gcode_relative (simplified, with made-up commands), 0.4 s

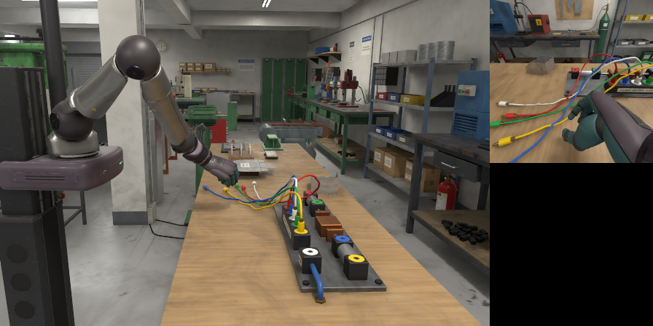R 491 196 94, 9 59 -80, 98 -17 -1, 9, tips 15 30 124, 15 64 126, 7 43 75, -10 40 66, -22 39 60. Base. Camera 604 -1061 450, -4 97 -22, 100 5 1

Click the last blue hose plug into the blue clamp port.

G91 G1 X-44.0 Y80.7 Z-7.8 A-1.5 B-0.2 C17.1 S9.2
